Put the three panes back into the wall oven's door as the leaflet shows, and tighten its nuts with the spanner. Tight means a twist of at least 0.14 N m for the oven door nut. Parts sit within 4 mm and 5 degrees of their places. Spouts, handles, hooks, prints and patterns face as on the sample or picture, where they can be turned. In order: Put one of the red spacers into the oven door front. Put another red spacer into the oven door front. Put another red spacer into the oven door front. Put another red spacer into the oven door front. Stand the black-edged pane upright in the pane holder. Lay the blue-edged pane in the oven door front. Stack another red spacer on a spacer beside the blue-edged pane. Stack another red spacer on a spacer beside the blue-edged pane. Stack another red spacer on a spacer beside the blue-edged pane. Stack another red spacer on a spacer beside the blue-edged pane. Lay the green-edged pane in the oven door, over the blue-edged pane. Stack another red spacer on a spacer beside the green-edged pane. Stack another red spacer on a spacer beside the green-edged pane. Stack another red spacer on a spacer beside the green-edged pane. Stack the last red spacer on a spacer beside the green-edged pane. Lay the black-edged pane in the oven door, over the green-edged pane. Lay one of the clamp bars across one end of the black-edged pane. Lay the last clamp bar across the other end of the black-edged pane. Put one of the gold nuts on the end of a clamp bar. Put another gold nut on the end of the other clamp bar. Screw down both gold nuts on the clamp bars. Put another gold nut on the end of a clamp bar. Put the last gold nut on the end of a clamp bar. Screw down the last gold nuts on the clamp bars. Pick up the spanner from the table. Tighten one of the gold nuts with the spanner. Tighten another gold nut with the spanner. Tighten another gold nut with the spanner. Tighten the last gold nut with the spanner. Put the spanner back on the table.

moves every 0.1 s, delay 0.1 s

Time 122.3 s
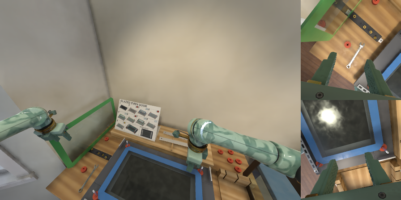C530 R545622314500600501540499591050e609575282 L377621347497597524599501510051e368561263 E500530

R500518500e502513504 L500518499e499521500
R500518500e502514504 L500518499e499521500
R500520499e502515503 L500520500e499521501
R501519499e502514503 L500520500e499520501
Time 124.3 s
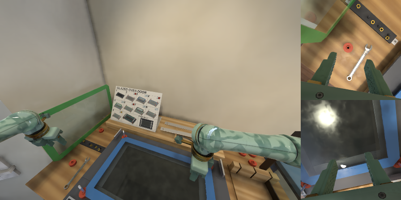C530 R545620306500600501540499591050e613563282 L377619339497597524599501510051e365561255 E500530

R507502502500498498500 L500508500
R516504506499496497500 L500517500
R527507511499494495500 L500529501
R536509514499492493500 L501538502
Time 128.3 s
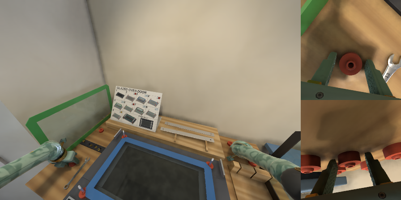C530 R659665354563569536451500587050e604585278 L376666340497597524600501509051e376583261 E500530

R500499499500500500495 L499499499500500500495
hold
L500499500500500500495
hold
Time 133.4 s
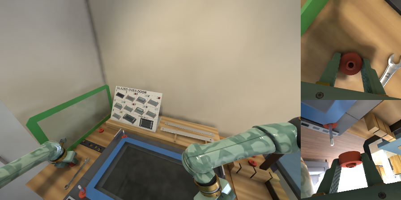C530 R554618261535570438587499549037e601551294 L376666340497597524600501509037e376583261 E500530

R491511493500508501500
R497508498
R499502500500501500500
R499500500
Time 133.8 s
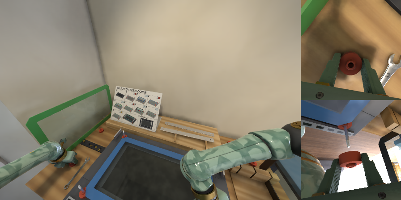C530 R549622257527570434593500538037e601556293 L376666340497597524600501509037e376583261 E500530

hold
R500501498
R502503493
R504506487
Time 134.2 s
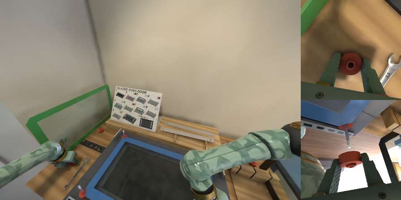C530 R549623257527570434593500538037e600556293 L376666340497597524600501509037e376583261 E500530

R506509482
R507511480
R505511485
R503511492
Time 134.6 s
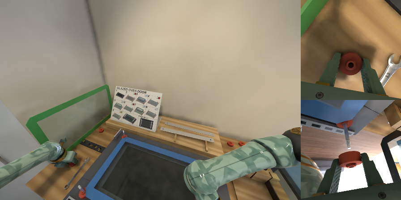C530 R551627250527570434593500538037e603560291 L376666340497597524600501509037e376583261 E500530

R501511497
R500513499
R500518500
R500523499
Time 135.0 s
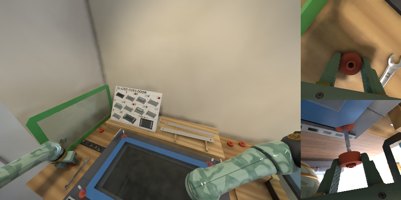C530 R552632248527570434593500538037e603564290 L376666340497597524600501509037e376583261 E500530

R500524500e499519495
R500523500
R500517499
R500511499500500500513
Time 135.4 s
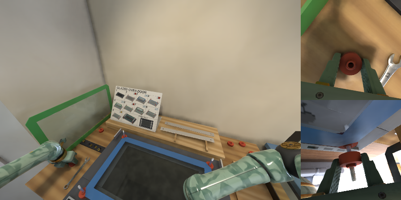C530 R552642248527570434593500538037e601571288 L376666340497597524600501509037e376582261 E500530

R500506499
hold
hold
hold
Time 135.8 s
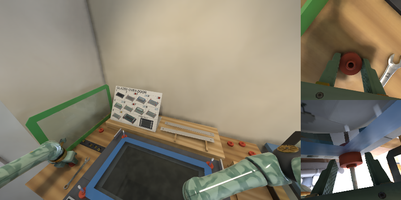C530 R552645247527570433593500538050e601574288 L376666340497597524600501509037e376582261 E500530

hold
R500491500 L499492500
R500480500 L499482500
R500468500 L499470500
R502460502 L499460499
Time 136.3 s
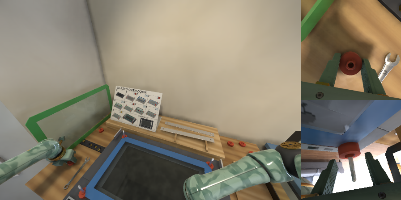C530 R552639247527570434593500538050e602571288 L375661340496597524600501509037e375581260 E500530

R511461513501496501500 L500454499
R521466525501491501500 L500450500
R529477535501487501500e513472495 L502449499
R533486541501485501500 L506448498
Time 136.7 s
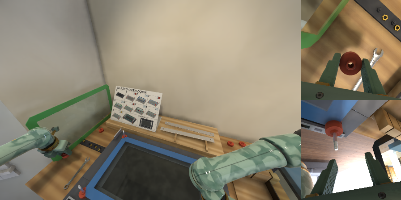C530 R558623255532572438589500546050e606556289 L375640340496597524600501510037e369571257 E500530

R535490543501484501500 L513450496
R536490544502484501500 L519453494
R535490544502484501500 L525456493
R535490544502484501500 L529458492
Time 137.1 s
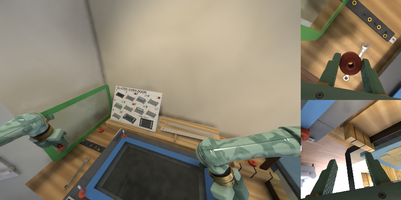C530 R574618274543574448576501565050e612547285 L382618338496597524600501510037e366563255 E500530

R536490545502484501500e512495488 L531459491
R536490545502484502500e511497488 L531459491
R535490545502484502500e510499489 L529462491
R534489545502484501500 L525468493
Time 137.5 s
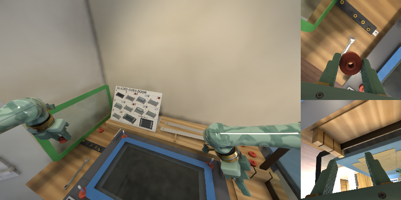C530 R589614293551577461559502581050e617544280 L395601335497597524600501510037e365558256 E500530

R534490544502484501500 L519476495
R534490545501484502500 L513484497500500500500
R534490544501484502500 L507492498
R535489545502484501500
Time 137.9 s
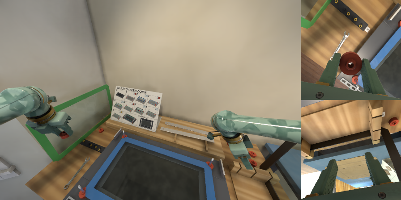C530 R604610313556579475538502592050e620545276 L403591333497597525600501510037e366556260 E500530

R534489544502484501500
R534489545501484502500
R534490544501484502500
R534490543501484502500
